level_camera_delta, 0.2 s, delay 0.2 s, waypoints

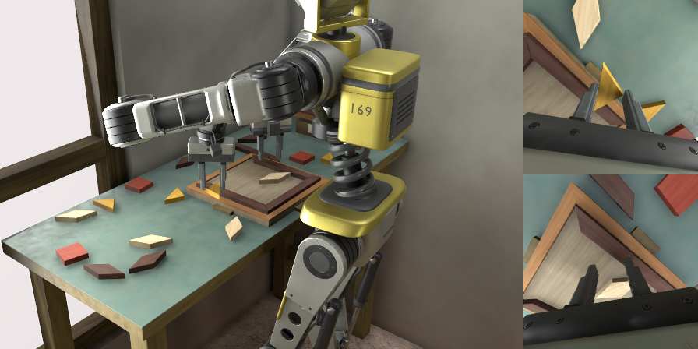R 29 716 1560, 0 100 0, 97 0 26, 41. L -117 704 1352, 0 100 0, -100 0 3, 38. Base. Camera 782, 0 45 89, 100 -1 0

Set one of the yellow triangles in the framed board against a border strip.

R495500533500482500500 L546500518500518500462 B500500500
